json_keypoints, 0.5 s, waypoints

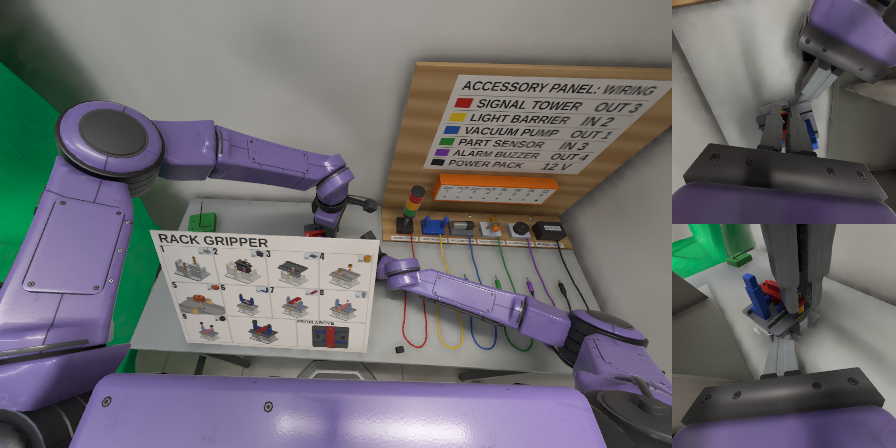R 453 15 871, 47 77 -42, 85 -52 0, 0. L 487 20 925, 0 0 -100, -94 33 0, 12. Base. Head 1 58. Camera 118 2 1538, 54 1 -84, 3 -100 0
{"right": {"points": [396.6, -77.6, 921.1, 444.9, 20.4, 870.5, 461.9, 10.0, 870.6]}, "left": {"points": [487.7, 20.8, 1044.8, 472.5, 25.5, 924.8, 502.3, 15.0, 924.8]}, "base": [0.0, 0.0, 0.000], "head": [0.026, 1.004]}

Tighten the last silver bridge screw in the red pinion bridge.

{"right": {"points": [396.7, -77.5, 918.2, 444.5, 20.2, 866.5, 461.9, 9.5, 866.6]}, "left": {"points": [499.7, 24.3, 1044.2, 489.9, 10.8, 924.3, 508.5, 36.4, 924.1]}}
